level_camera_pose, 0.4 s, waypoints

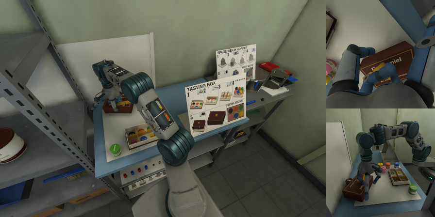R -302 589 598, 0 100 0, -32 0 95, 46, tips 0 -33 158, 129 0 133, 0 32 158, 23 0 99. Base. Camera 672, 0 71 70, 100 -1 0
R425647400500600500468500595046t500500500i500500500m500500500r500500500 B500500500

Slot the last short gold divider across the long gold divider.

R448643415500600500468500595046m500501500
